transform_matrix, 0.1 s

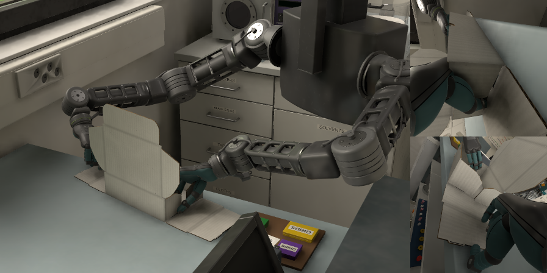R 594 -373 5, 14 22 -96, 11 96 24, 31, tips 15 15 108, 16 78 107, 6 44 74, -10 40 66. L 536 -44 17, 74 15 -66, -25 97 -6, 0, tips 16 -36 125, 20 -48 123, 4 -50 123, -12 -50 121. Base. Camera 1294 1048 859, -55 -71 -43, -79 62 -1
right matrix: -0.984 0.111 0.142 0.594 0.141 0.965 0.223 -0.373 -0.112 0.239 -0.965 0.005; gripper: 0.031; thumb: 0.015 0.015 0.108; index: 0.016 0.078 0.107; middle: 0.006 0.044 0.074; ring: -0.010 0.040 0.066
left matrix: -0.628 -0.252 0.736 0.536 -0.207 0.966 0.153 -0.044 -0.750 -0.056 -0.659 0.017; gripper: 0.000; thumb: 0.016 -0.036 0.125; index: 0.020 -0.048 0.123; middle: 0.004 -0.050 0.123; ring: -0.012 -0.050 0.121
base: 0.000 0.000 0.000

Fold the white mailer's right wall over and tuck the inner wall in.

right matrix: -0.985 0.102 0.141 0.590 0.140 0.947 0.289 -0.366 -0.104 0.304 -0.947 0.009; gripper: 0.028; thumb: 0.017 0.017 0.106
left matrix: -0.625 -0.256 0.738 0.533 -0.195 0.966 0.169 -0.035 -0.756 -0.038 -0.653 -0.008; thumb: 0.016 -0.052 0.119; index: 0.020 -0.045 0.122; ring: -0.012 -0.049 0.120
